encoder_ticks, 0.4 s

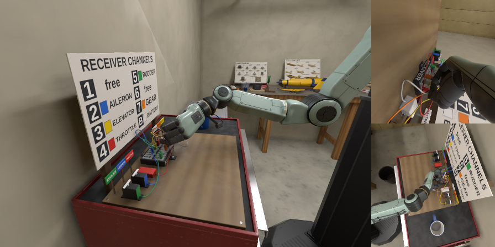R joints 31 22 81 46 -52 -121, 758 -279 56, 72 -49 -50, 56 83 0, 0, tips 22 49 129, 25 63 131, 8 53 86, -13 49 76. Torso joints 769. Camera 888 269 345, -33 -86 -38, -93 37 -2
2403,2300,2964,2572,1459,676,0,22,49,129,25,63,131,8,53,86,-13,49,76,769

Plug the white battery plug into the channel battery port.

2403,2299,2953,2578,1467,666,0,23,57,125,26,56,127,8,53,79,-13,49,71,769
